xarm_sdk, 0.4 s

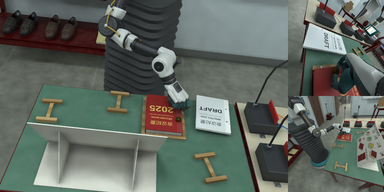R 426 -418 26, 0 1 -100, 99 -12 0, 10, tips 17 29 106, 18 64 107, 7 45 63, -10 43 56, -22 42 51. Base. Camera 765 -1425 991, -34 67 -66, 84 53 11
arm.set_servo_cartesian([425.9, -417.7, 26.4, -179.8, -0.8, 83.1])
arm.set_gripper_position(90)
arm.move_thumb(16.9, 29.3, 106.3)
arm.move_index(17.7, 63.9, 107.3)
arm.move_middle(6.7, 45.0, 62.7)
arm.move_ring(-10.2, 42.6, 55.8)
arm.move_little(-22.2, 41.7, 50.8)
base.move(0.0, 0.0, 0.0)

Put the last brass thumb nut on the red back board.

arm.set_servo_cartesian([422.1, -417.5, 25.3, -179.8, -0.2, 34.5])
arm.set_gripper_position(0)
arm.move_thumb(16.5, 32.9, 104.6)
arm.move_index(18.6, 56.7, 104.1)
arm.move_middle(6.7, 45.2, 63.3)
arm.move_ring(-10.3, 42.8, 55.6)
arm.move_little(-21.5, 41.9, 51.5)
